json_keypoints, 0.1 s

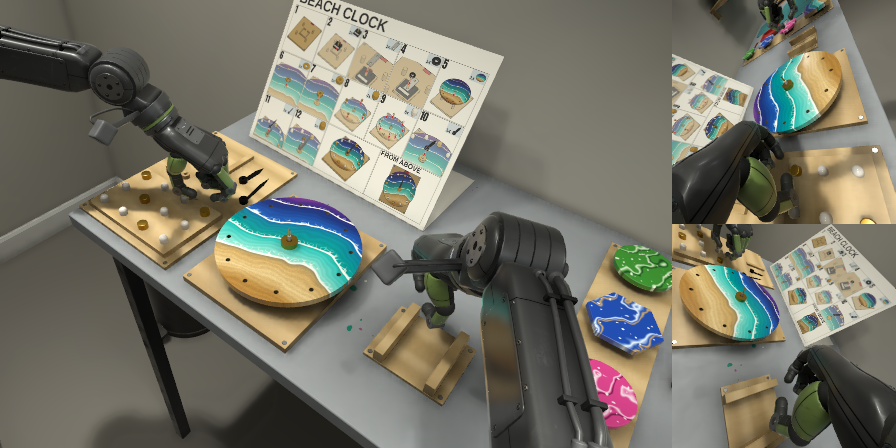R 553 -125 78, 0 0 -100, 50 86 0, 10, tips 17 29 106, 17 65 107, 6 43 74, -10 40 66, -22 39 60. L 437 254 36, -1 1 -100, -70 72 1, 10, tips 18 -29 106, 17 -65 108, 6 -43 74, -10 -40 66, -22 -39 60. Base. Camera 204 -349 571, 48 56 -68, 79 -61 6
{"right": {"points": [553.1, -124.7, 198.5, 545.3, -137.7, 78.5, 560.7, -111.4, 78.5], "thumb": [17.4, 29.0, 106.1], "index": [17.5, 65.4, 107.3], "middle": [6.0, 43.4, 74.2], "ring": [-10.1, 39.7, 65.8], "little": [-21.5, 39.4, 59.5]}, "left": {"points": [438.2, 253.2, 156.1, 426.9, 264.9, 36.3, 448.0, 243.1, 36.0], "thumb": [17.6, -28.8, 106.2], "index": [17.4, -65.1, 108.0], "middle": [6.4, -43.4, 74.2], "ring": [-9.8, -40.3, 66.4], "little": [-21.6, -39.1, 59.9]}, "base": [0.0, 0.0, 0.000]}

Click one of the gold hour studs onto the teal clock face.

{"right": {"points": [553.3, -124.7, 198.3, 545.5, -137.8, 78.3, 560.8, -111.4, 78.3], "thumb": [17.6, 28.1, 106.0], "index": [17.0, 65.4, 107.2], "middle": [6.0, 42.8, 74.5], "ring": [-10.1, 39.8, 65.3], "little": [-21.2, 39.2, 59.8]}, "left": {"points": [437.2, 252.4, 144.1, 425.7, 264.2, 24.3, 447.0, 242.1, 24.0], "thumb": [17.6, -28.6, 106.5], "index": [17.1, -65.2, 108.0], "middle": [6.3, -43.4, 74.3], "little": [-21.4, -39.1, 60.0]}}
